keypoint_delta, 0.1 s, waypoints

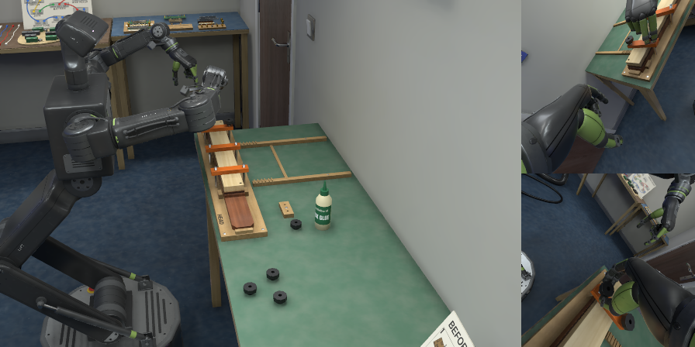R -203 807 1840, 7 100 5, -50 0 86, 23, tips 15 29 123, 24 68 125, 6 67 124, -10 43 56, -22 42 51. L -294 765 2107, 1 100 0, -93 0 37, 49, tips 15 -3 125, 15 -90 126, 6 -44 74, -10 -40 66, -21 -39 60. Base. Camera 916, 0 48 87, 100 0 0

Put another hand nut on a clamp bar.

R507503506462500497507501482t500504500i500498500m500499501r499500499l501499501 L500500500497500501505500498t500500500i500499500m500500499r500500500l500500500 B500501500
